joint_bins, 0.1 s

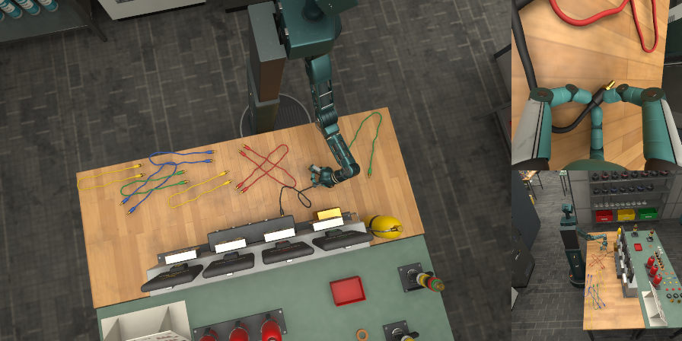R joints 77 34 59 -37 -90 -159, 64 -422 9, -40 48 -78, 42 85 31, 20, tips 0 -18 136, 16 9 137, -16 10 136. Torso joints 639. Base. Camera -273 -564 1482, 3 14 -99, 98 -21 0

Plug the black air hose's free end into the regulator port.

128 128 127 128 128 128 24 128 132 127 124 126 127 132 126 126 128 128 128 128
